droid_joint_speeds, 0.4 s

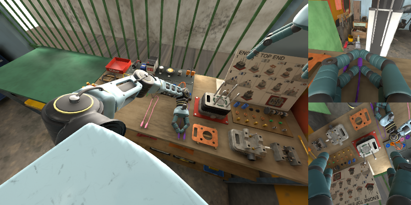R joints 126 -11 -126 24 -38 107 122, 548 -25 1226, 0 0 -100, 0 100 0, 112, tips 19 -66 131, 19 66 131, -19 66 131, -19 -66 131. L joints 66 23 -108 51 -28 100 140, 358 92 848, -81 -53 -26, -55 83 0, 0, tips 19 6 130, 19 -6 130, -19 -8 130, -19 9 130. Torso joints 707. Base. Head 43 54. Camera 109 51 1398, 43 40 -81, 68 -74 0

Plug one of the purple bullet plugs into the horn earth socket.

[0.00, 0.00, 0.00, -0.01, 0.00, 0.00, 0.00, 0.00, 0.000, 0.000, 0.000, 0.000, 0.000, 0.000, 0.000, 0.000, 0.000, 0.000, 0.000, 0.000, 0.13, 0.13, 0.01, 0.25, -0.03, -0.09, 0.10, 1.00, 0.000, 0.003, 0.002, 0.000, -0.003, 0.004, 0.000, -0.003, 0.002, 0.000, 0.003, 0.001, 0.000, 0.000, 0.000, 0.000, 0.00, 0.00]
